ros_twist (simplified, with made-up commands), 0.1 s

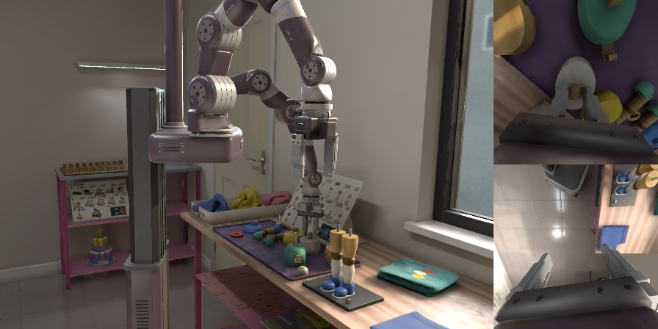R 303 -395 441, 0 0 -100, 81 58 0, 94. L 435 267 77, 0 0 -100, -90 44 0, 30. Base. Camera 92 -1397 606, 5 99 -15, 100 -5 1

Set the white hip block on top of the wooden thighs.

right_twist: {linear: {x: 0.000, y: 0.000, z: 0.000}, angular: {x: 0.00, y: 0.00, z: 0.00}}
right_gripper: {position: 0.094}
left_twist: {linear: {x: 0.004, y: -0.004, z: -0.016}, angular: {x: 0.00, y: 0.00, z: 0.00}}
left_gripper: {position: 0.030}
cmd_vel: {linear: {x: 0.000, y: 0.000}, angular: {z: 0.00}}
